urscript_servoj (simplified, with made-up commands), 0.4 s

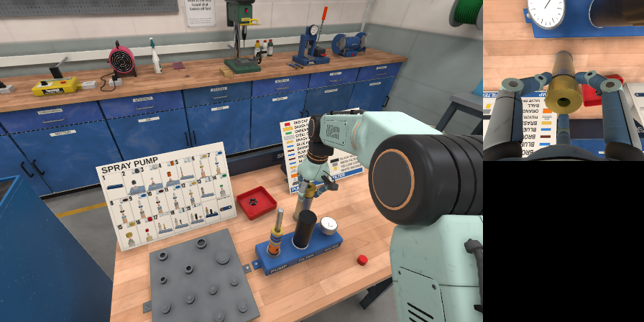R joints 0 32 74 0 63 -81, 572 5 129, 1 0 -100, 15 99 0, 40, tips 0 -28 146, 24 14 146, -24 14 146. Torso joints 200. Base. Camera 63 212 669, 78 2 -62, 3 -100 0
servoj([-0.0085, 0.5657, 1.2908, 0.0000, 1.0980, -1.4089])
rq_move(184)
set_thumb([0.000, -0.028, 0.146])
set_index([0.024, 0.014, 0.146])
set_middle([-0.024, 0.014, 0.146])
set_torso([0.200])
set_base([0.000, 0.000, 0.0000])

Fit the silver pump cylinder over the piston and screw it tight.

servoj([-0.0083, 0.5525, 1.2880, 0.0004, 1.1127, -1.4082])
rq_move(210)
set_thumb([0.000, 0.003, 0.129])
set_index([-0.013, -0.008, 0.119])
set_middle([0.014, -0.008, 0.119])
set_base([0.000, 0.000, -0.0004])
